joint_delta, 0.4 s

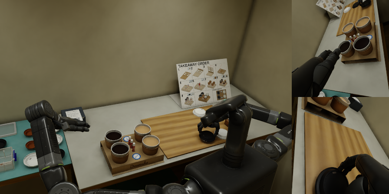R joints 106 89 -101 117 101 -54 -19, 410 -341 49, 0 0 -100, 72 69 0, 63, tips 15 8 124, 23 87 125, 7 86 125, -10 40 62, -22 40 56. L joints 98 63 -59 71 111 -98 -48, 501 398 220, 0 0 -100, -43 90 0, 30, tips 56 -104 75, 26 -143 96, 4 -153 102, -18 -145 97, -40 -123 85. Torso joints 223. Base. Camera -311 611 933, 70 -49 -51, -54 -84 7

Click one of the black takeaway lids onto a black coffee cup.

R509499516499509478505485t500504500i500499500m500497500r500500500l500500500 L500500500500500500500499t500500500i500500500m500500500l500500500 B500500500
